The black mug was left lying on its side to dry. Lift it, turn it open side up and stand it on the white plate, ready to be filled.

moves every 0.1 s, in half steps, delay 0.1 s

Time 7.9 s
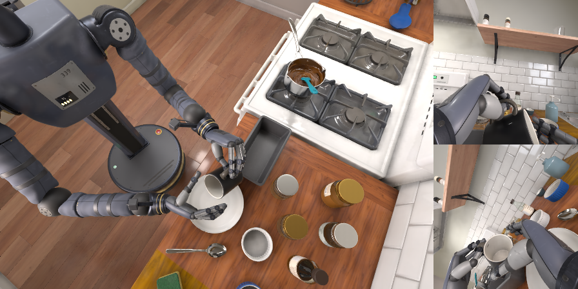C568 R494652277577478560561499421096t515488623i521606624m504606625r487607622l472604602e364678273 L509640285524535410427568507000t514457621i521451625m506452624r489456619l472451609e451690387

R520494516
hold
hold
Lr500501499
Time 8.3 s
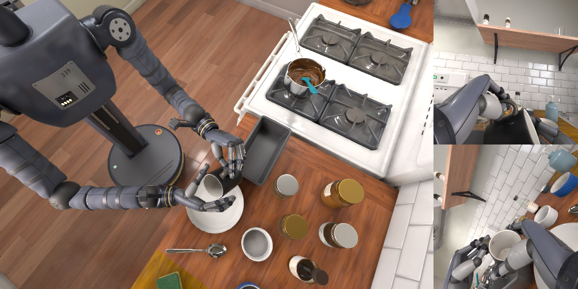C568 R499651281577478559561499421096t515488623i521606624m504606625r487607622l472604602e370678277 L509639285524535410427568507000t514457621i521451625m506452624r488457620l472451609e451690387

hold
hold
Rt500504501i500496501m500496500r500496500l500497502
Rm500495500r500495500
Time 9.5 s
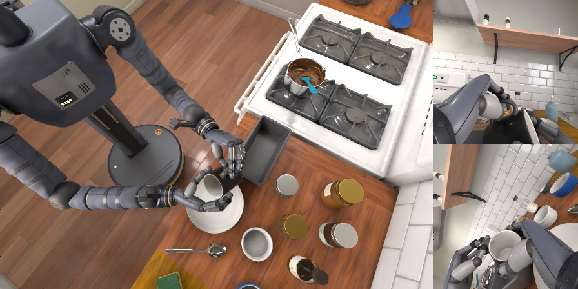C568 R499651281578478559561499420078t515501624i521593625m504594625r488594622l472596606e370678277 L509639285524535410427568507000t514457621i521452625m506452624r488457620l472451609e451690387

Rt500501500i500499500m500495500r500495500
Rt500502500m500499500r500495500l500496501
Rt500519500i500491501m500496500
Rt501537496i500482500m500492499
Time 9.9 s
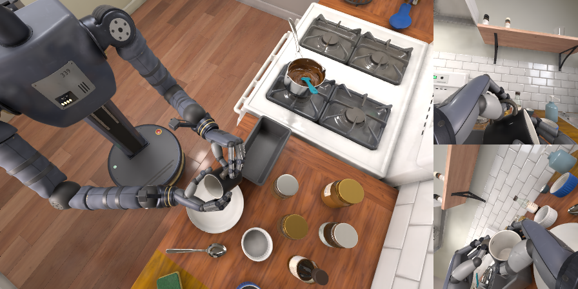C568 R499651281578478559561499420074t515502624i521591625m504591625r488588622l473589609e370678277 L509639285524535410427568507000t514457621i521452625m506452624r488457620l472451609e451690387

Rt503548490i499476498m500488498r500494500
Ri499476498m500488499
Rt503547490i499475498m500486499r500493500l499502499 Lt508468482i497527484r500501499
Rr501493500l499502499
Rl499502499
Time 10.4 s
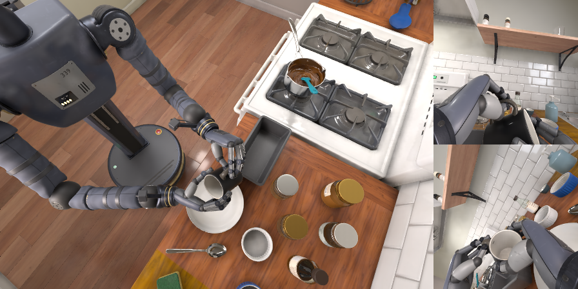C568 R499651281577478559561499421069t516506625i521589625m504591625r487588622l474584610e370678277 L509640285524535410427568507000t514457621i521452625m506452624r488457620l472451609e451690387

Rt502546489 Lt506475487i497521489m499508496
L499498503t502491497i499507497m499502499
L500498504t500501500i500499500m500499500r500499500l500499500
L501498506t500502500i500498500m500498500r500498500l500497500
L502496508t500503500i500497500m501497500r500496500l500496500
L503496510t500503500i500496500m501495500r499495501l499495500
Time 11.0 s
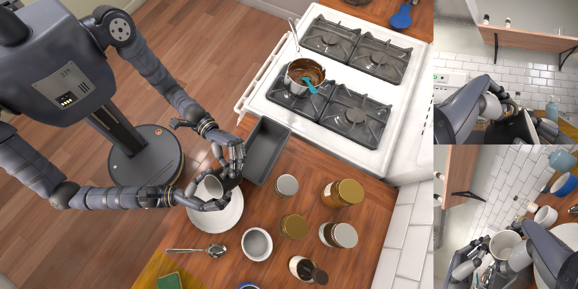C568 R499651281577478559561499421069t516505624i521589625m504590625r487588622l473583611e370678277 L510639286524535409427568507000t514459622i521450625m506451624r488456620l472450609e451690387

L501496513t500513501i500485501m500489500r499484502l499485500
L495496524t501514501i500486500m499486501r500486501l500488500
L488496536t502515501r500484501
R499498498495502507500 L484494553t501505501m498494501l501494500
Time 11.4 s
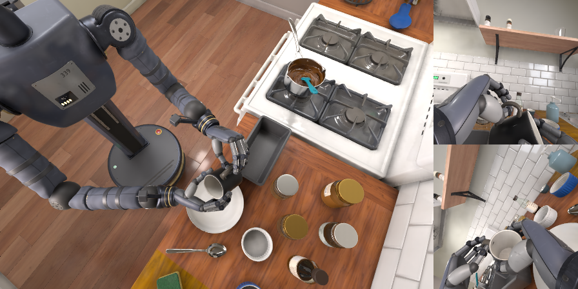C568 R499651281578479559561499420069t515506624i521589625m504590625r487588622l473583611e370678277 L510639289524535409427568507016t514471623i521438626m507441624r487443621l471438609e452690390

R497502495488502516500 L483494564t500497501m498498500
R494504494483504523500 L489490570r500498500
R495506491481504527500 L496490566m499499500
R497508490480504530500 L501492555t500498500
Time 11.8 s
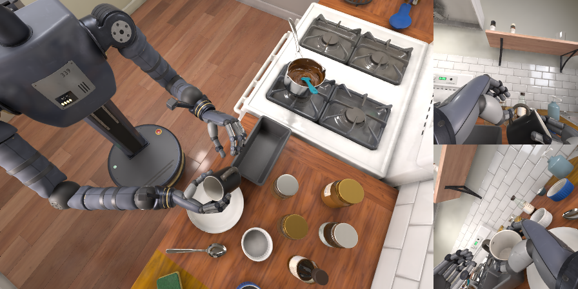C568 R499653280580492559559500419069t515506624i521589625m504590625r487588622l473583611e369679278 L507637302524535410427568507024t515474624i521434625m504435625r487434622l472432609e451691402

R499510489478504531500 L501494538
R497508490478504531500 L499496519
R497508490479504528500
R497508490479504528500
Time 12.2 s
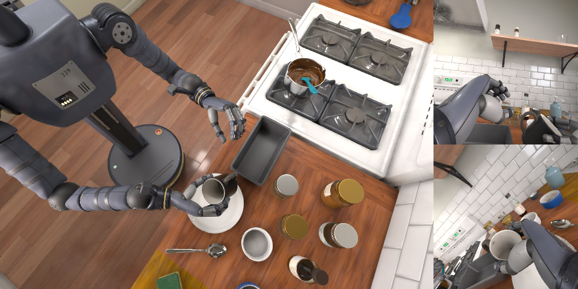C568 R498656277581521555557500418069t515506624i521589625m504590625r487588622l473583611e371677275 L507636311524535409427568507023t515472624i521434625m504434625r487434621l472432609e452689411

R498508492480504530500e515466469
R499508494480504530500e513450454
R498508492480504530500e515440448
R497510490479504528500e516440454
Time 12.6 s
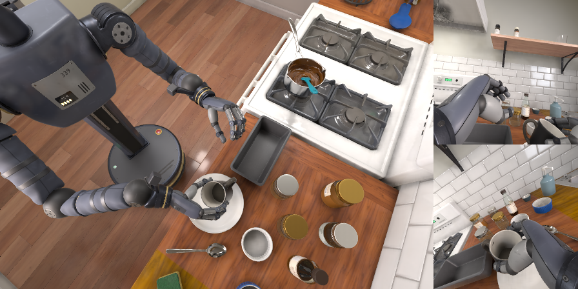C568 R498659275575546548554500416069t515506624i521589625m504590625r487588622l473583611e374669268 L507636311524535410427568507023t515472624i521434625m504434625r487434621l472432609e451689411

R498510492480504525500e518442462
R499512494485504522500e518448471
R500514496488502520500e515454478
R498518497490502515500e510468485
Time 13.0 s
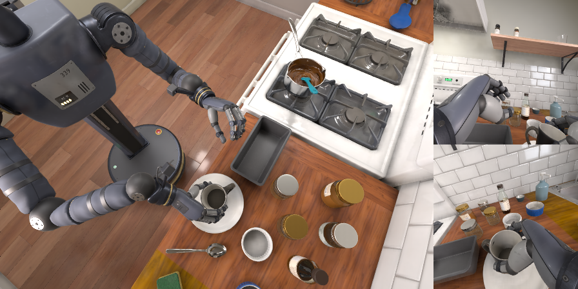C568 R497663273565566537551498414069t515506624i521589625m504590625r487588622l473583611e377657260 L507636311524535410427568507023t515472624i521434625m504434625r487434621l472432609e451689411

R498522497493502508500e504482491
R499520498497500504500e501488493
R500512500e499490494
R498506501
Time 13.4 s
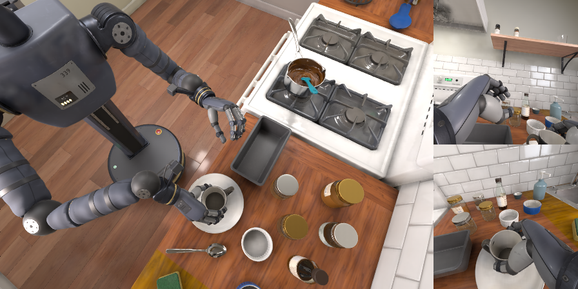C568 R497668272560573533551497414069t515506624i521589625m504590625r487588622l473584611e379652258 L507636311524535410427568507023t515472624i521434625m504434625r487434621l472432609e451689411

hold
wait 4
Rt501524498i499488500m501493500r500496500l500501500
R500502500500500500500t499500500i500499500m500499500r500499500l500499500
Rt500499500i500502500m500502500r500502500l500501500
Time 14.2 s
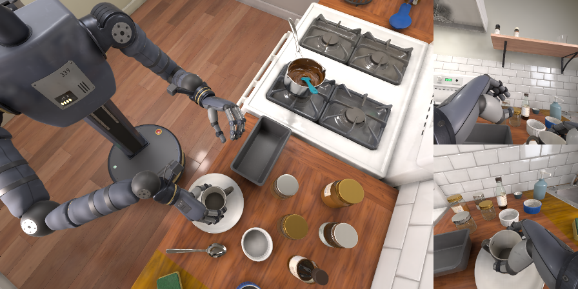C568 R497669272560573533551497414070t515505624i521589625m504591625r487588622l473584611e379651257 L507636311524535410427568507023t515472624i521434625m504434625r487434621l472432609e451689411

Rt500498500i500503500m500503500r500503500l500503499
Rt500498500i500504500m500504500r500505500l500504499
Rt500491499i500508500m500508500r500508500l500508497
Rt500485499i500514499m500513500r500511500l499517493
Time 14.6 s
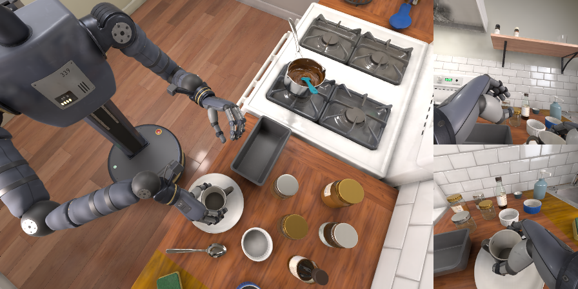C568 R497669272560573533551497414078t516501624i522593625m504594625r487592622l474585610e379651257 L507636311524535410427568507023t515472624i521434625m504434625r487434621l472432609e451689411

Rt500489499i500510499r500509500
R500498500i499504500m500504500r500507500
Rt499500501l499506497
hold
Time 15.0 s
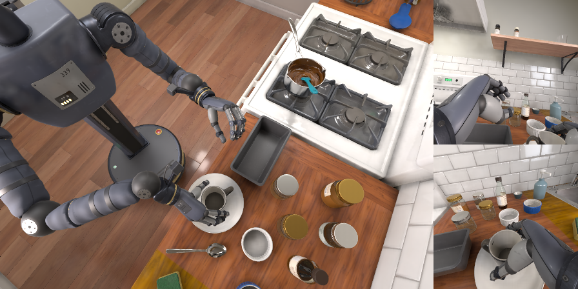C568 R497669272560573533551497414096t515489623i521605625m504605625r487603622l473599605e379651257 L507636311524535410427568507023t515472624i521434625m504434625r487434621l472432609e451689411

hold
R494492497
R481478490
R466458480
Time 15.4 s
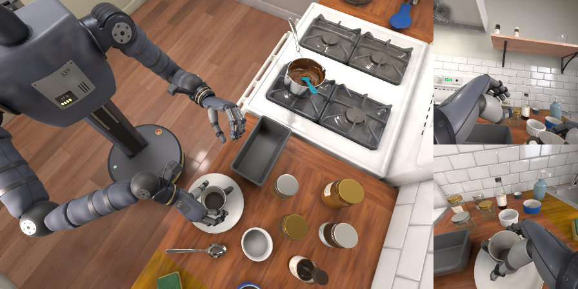C568 R496668272560573533551497414096t515489623i521602625m504604625r487604622l473601604e378651257 L507636311524535410427568507023t515472624i521434625m504434625r487434621l472432609e451689411

R453442474
R445434471
R441432469
R449436471
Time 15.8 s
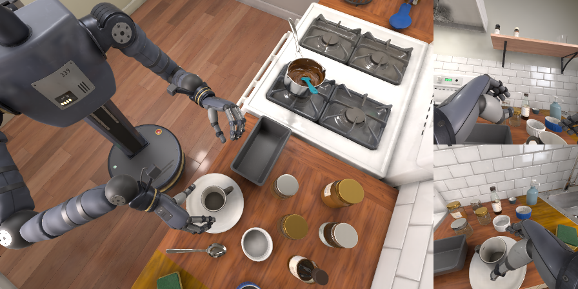C568 R485655266560573533551497414096t515490624i521602626m504604625r487604622l473601604e371646250 L507636311524535409427568507023t515472624i521434625m504434625r487434621l472432609e451689411

R458448478
R472466486
R489486492
hold
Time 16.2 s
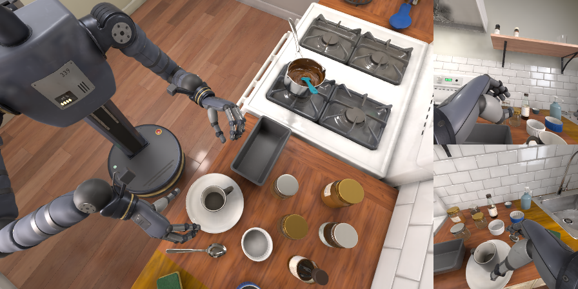C568 R477645262560573533551497414096t515490624i521602626m504604625r487604622l473601604e363641245 L507636311524535410427568507023t515472624i521434625m504434625r487434621l472432609e451689411

hold
hold
hold
hold
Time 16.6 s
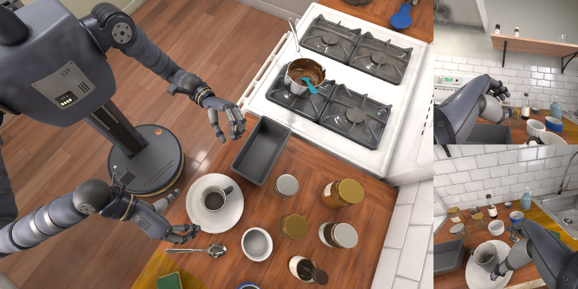C568 R478645261560573533551497414096t515490624i521602626m504604625r487604622l473601604e363641245 L507636311524535410427568507023t515472624i521434625m504434625r487434621l472432609e451689411

hold
hold
hold
hold
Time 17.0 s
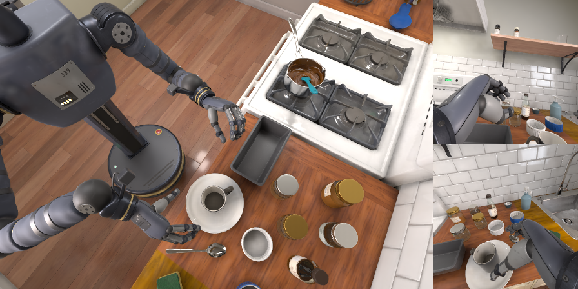C568 R478645261560573533551497414096t515490624i521602626m504604625r487604622l473601604e363641245 L507636311524535410427568507023t515472624i521434625m504434625r487434621l472432609e451689411

hold
hold
hold
hold
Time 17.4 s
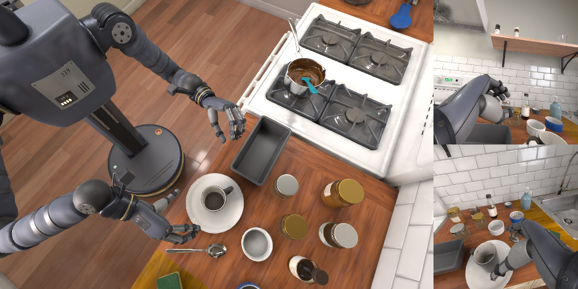C568 R478645261560573533551497414096t515490624i521602626m504604625r487604622l473601604e363641245 L507636311524535410427568507023t515472624i521434625m504434625r487434621l472432609e451689411

done
